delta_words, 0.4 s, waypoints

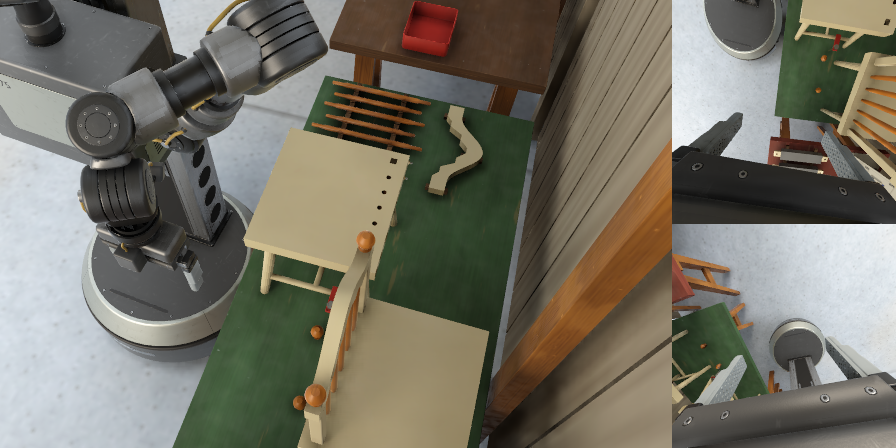R -620 841 451, 0 100 0, -93 0 37, 110. L -256 839 420, 0 100 0, 93 0 -37, 110. Base. Camera 1375, 1 86 51, 100 -1 0

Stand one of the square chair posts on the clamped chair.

R right 1 near 1 L right 1 B500500606
